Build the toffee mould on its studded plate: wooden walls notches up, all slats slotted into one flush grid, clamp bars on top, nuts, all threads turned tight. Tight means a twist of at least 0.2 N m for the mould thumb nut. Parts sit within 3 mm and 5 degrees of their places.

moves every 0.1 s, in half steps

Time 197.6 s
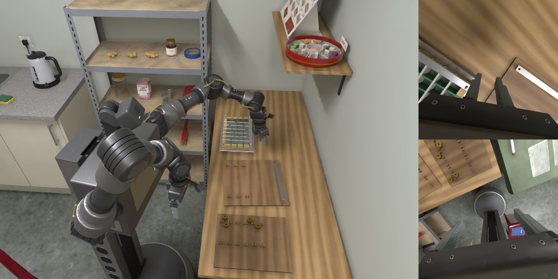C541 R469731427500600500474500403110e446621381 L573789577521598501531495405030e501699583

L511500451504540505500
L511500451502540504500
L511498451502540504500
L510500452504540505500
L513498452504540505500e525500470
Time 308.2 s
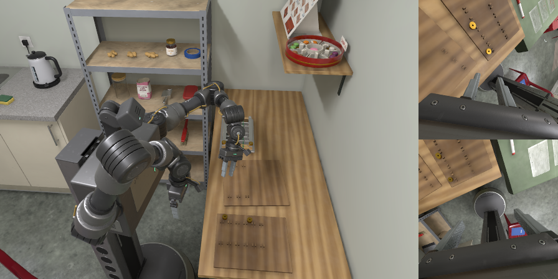C541 R469731427500600500474500403110e445622380 L515765492482587455421460454035e503707581

L475456460516502500500e542430446
L477458472522500499500e537426445
L480462483523500497500e527418446
L482468491522498494500e516416454
L486468501522494494500e507416457
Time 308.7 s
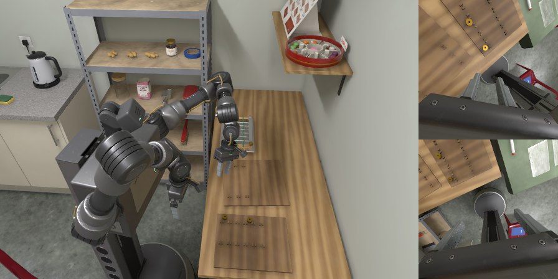C541 R469732427500600500474500403110e444622380 L510755486484595472420471447035e511687568

L488470509523492493500e500418461
L490472513523492493500e496422460
L494474515521492492500e491426464
L496476519520490491500e485432470
L498476520518490490500e483438474
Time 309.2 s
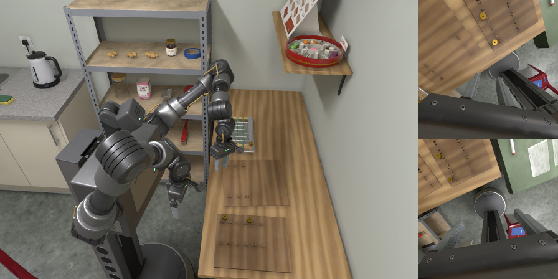C541 R469732427500600500474500403110e444622380 L508748490493599489424488436035e510667559

L498480520517490491500e484448476
L499482518514490492500e484454479
L500486516510492494500e482462483
L500488512508494495500e487470487
L499492509507496497500e492480490
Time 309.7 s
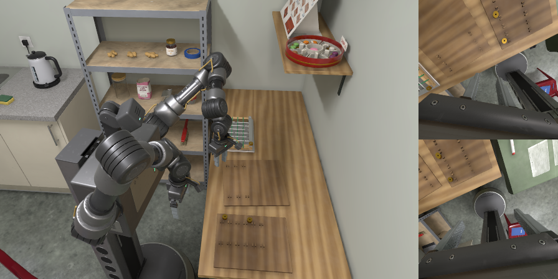C541 R469731427500600500474500403110e444622380 L508744494499600499428498430035e505656555

L500494507504496498500
L501498503503498499500
hold
hold
hold
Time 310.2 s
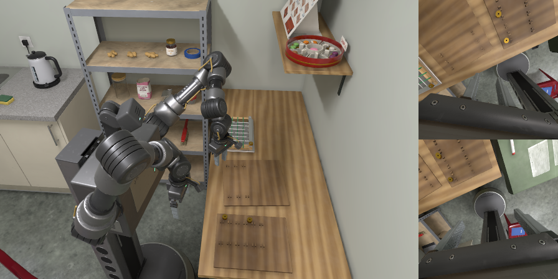C541 R469731427500600500474500403110e445622380 L508744495500600500429500429035e505655554

L506506494500486500500
L512516488500470500500
L518526481500456500500
L524530475500446500500
L526534471500436500500e525516466
